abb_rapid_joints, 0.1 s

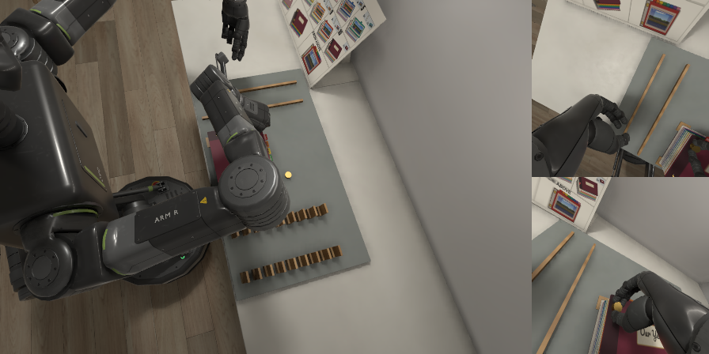R joints 114 9 -111 103 70 -85 120, 488 4 882, -1 2 -100, 92 -40 -1, 11, tips 14 32 124, 24 57 125, 7 58 126, -10 42 56, -22 42 51. L joints 95 42 -74 80 97 -103 92, 519 201 948, -44 -59 -67, -42 -53 74, 15, tips 15 -32 125, 24 -62 126, 6 -62 126, -10 -41 66, -21 -40 59. Torso joints 215. Base. Camera 292 -346 1592, 22 25 -94, 90 -42 9
T_ROB_R: MoveAbsJ [114.1,9.1,-110.5,102.9,70.0,-85.2,119.9], vmax, fine, tool0;
T_ROB_R: g_MoveTo 10.8;
T_ROB_R: Set_thumb [14.2,31.6,124.2];
T_ROB_R: Set_index [23.7,57.3,125.0];
T_ROB_R: Set_middle [6.8,57.5,125.8];
T_ROB_R: Set_ring [-10.1,42.5,55.9];
T_ROB_R: Set_little [-22.0,41.8,50.7];
T_ROB_L: MoveAbsJ [94.8,42.1,-74.1,79.7,96.6,-103.1,91.5], vmax, fine, tool0;
T_ROB_L: g_MoveTo 14.9;
T_ROB_L: Set_thumb [14.7,-32.0,124.8];
T_ROB_L: Set_index [23.9,-62.1,125.6];
T_ROB_L: Set_middle [6.4,-61.7,125.8];
T_ROB_L: Set_ring [-9.9,-40.6,65.6];
T_ROB_L: Set_little [-21.0,-39.5,59.1];
Set_torso [215.1];
Set_base [0.0,0.0,0.0];

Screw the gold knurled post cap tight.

T_ROB_R: MoveAbsJ [111.9,1.6,-109.2,91.5,80.3,-98.1,137.5], vmax, fine, tool0;
T_ROB_R: g_MoveTo 0.0;
T_ROB_R: Set_thumb [15.6,43.8,120.8];
T_ROB_R: Set_index [22.8,50.6,122.3];
T_ROB_R: Set_middle [6.0,47.6,121.5];
T_ROB_R: Set_ring [-10.6,42.0,56.5];
T_ROB_R: Set_little [-21.2,41.0,51.4];
T_ROB_L: MoveAbsJ [94.6,42.1,-74.1,79.6,96.6,-102.9,91.5], vmax, fine, tool0;
T_ROB_L: g_MoveTo 14.5;
T_ROB_L: Set_thumb [14.7,-32.1,124.8];
T_ROB_L: Set_index [23.8,-61.4,126.0];
T_ROB_L: Set_middle [6.4,-61.5,125.6];
T_ROB_L: Set_ring [-9.9,-40.6,65.1];
T_ROB_L: Set_little [-21.5,-39.5,58.5];
Set_torso [215.9];
